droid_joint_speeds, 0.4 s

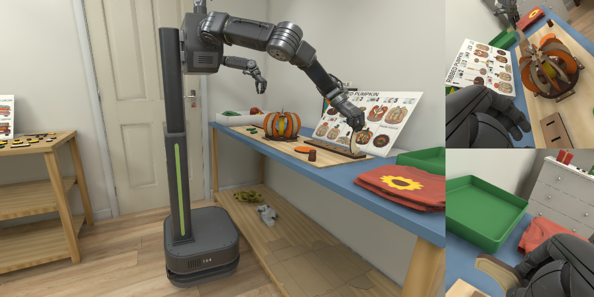R joints 63 57 -93 74 35 -63 135, 570 -486 929, 34 2 -94, 8 -100 0, 0, tips 12 34 104, 18 47 105, 5 47 104, -8 34 53, -18 33 48. L joints 85 64 -98 105 108 -47 -41, 486 212 1060, 0 0 -100, -33 94 0, 14, tips 13 -26 105, 20 -53 105, 5 -53 105, -8 -34 56, -18 -33 50. Torso joints 861. Base. Camera -162 -1119 1088, 26 92 -28, 96 -28 -1

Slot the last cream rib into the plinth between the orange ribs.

[0.30, 0.43, -0.05, 0.71, 0.03, -0.21, -0.14, 1.00, -0.001, -0.002, 0.003, 0.000, 0.000, 0.000, 0.000, 0.000, 0.000, 0.000, 0.000, -0.003, -0.001, 0.000, -0.005, 0.00, 0.00, 0.00, 0.00, 0.00, 0.00, 0.00, 0.82, 0.000, 0.000, 0.000, 0.000, 0.000, 0.000, 0.000, 0.000, 0.000, 0.000, 0.000, 0.000, 0.000, 0.000, 0.000, 0.000, 0.000, 0.000, 0.000]
